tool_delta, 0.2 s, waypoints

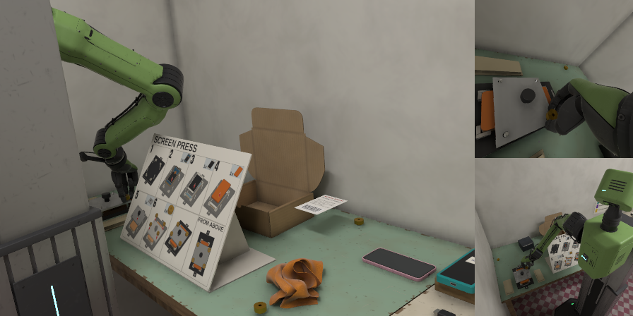R -401 479 1455, 0 100 -2, 15 2 99, 19, tips 16 30 125, 24 64 126, 6 63 126, -10 40 65. Base. Camera 528, -3 26 97, 99 10 0

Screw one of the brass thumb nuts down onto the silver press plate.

R502500500497501582486t499504499i500499499m500498499r500501497 B500500500
